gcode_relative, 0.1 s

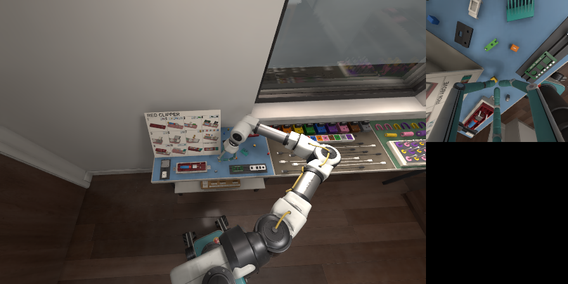R 479 -249 48, 7 24 -97, -97 25 -1, 10, tips 0 -12 199, 9 6 199, -9 5 200. Base. Head -22 60. Camera 102 -35 1008, 46 -19 -87, -38 -92 0

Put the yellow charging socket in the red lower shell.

G91 G1 X-3.7 Y6.2 Z0.0 A-1.6 B-1.5 C-1.5 S21.9
M100 (thumb) 0.0 -5.0 0.0
M100 (index) 5.0 2.0 0.0
M100 (middle) -5.0 3.0 0.0
